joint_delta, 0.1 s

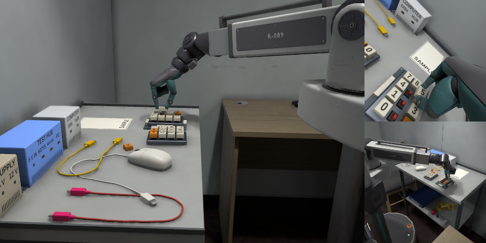R joints 68 82 72 33 -63 -65, 363 -520 64, 0 0 -100, 97 -24 0, 0, tips 15 33 121, 16 63 122, 7 32 71, -8 28 65, -17 31 57. Torso joints 692. Base. Camera 622 562 350, -28 -91 -29, -96 29 2

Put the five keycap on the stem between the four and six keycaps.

R486492475482552568499t502515495i502485496m500500499r500500500l500500500 B500500500
